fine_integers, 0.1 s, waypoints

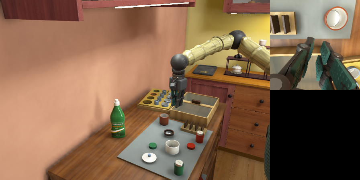R 641 -88 880, -1 0 -100, 96 -27 -1, 16. Camera 224 939 1408, 52 -77 -38, -83 -55 -2
64062,-8767,87967,-25034,-18918,99,1572

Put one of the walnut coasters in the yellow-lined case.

59045,-5957,87905,-22896,-21424,125,1575
